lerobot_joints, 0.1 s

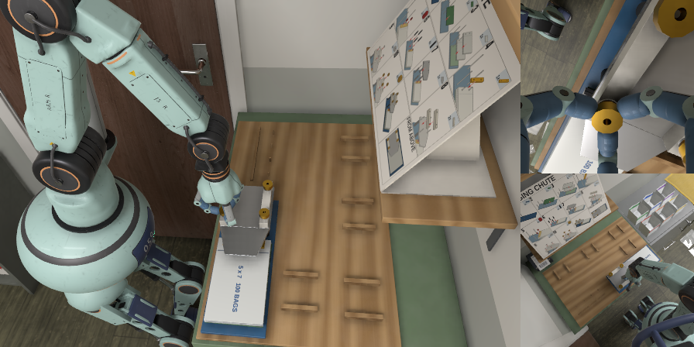R joints 0 4 140 0 29 2, 285 0 98, 0 0 -100, 100 -3 0, 20, tips 0 -18 132, 16 9 132, -15 10 132. Torso joints 271. Base. Camera 482 -573 932, -12 64 -76, 99 11 -6
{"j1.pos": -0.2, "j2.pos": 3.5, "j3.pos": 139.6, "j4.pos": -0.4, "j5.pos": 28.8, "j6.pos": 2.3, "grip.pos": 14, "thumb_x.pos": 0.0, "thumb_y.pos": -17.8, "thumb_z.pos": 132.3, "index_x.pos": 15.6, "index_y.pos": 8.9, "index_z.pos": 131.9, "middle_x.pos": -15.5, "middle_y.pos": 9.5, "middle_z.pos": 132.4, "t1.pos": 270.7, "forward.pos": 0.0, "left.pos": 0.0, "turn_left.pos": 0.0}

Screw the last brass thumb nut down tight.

{"j1.pos": -0.2, "j2.pos": 3.6, "j3.pos": 139.5, "j4.pos": -0.2, "j5.pos": 28.9, "j6.pos": 31.1, "grip.pos": 4, "thumb_x.pos": 0.0, "thumb_y.pos": -15.3, "thumb_z.pos": 130.2, "index_x.pos": 11.9, "index_y.pos": 7.2, "index_z.pos": 129.8, "middle_x.pos": -11.1, "middle_y.pos": 6.5, "middle_z.pos": 129.7, "t1.pos": 270.7, "forward.pos": 0.0, "left.pos": 0.0, "turn_left.pos": 0.0}
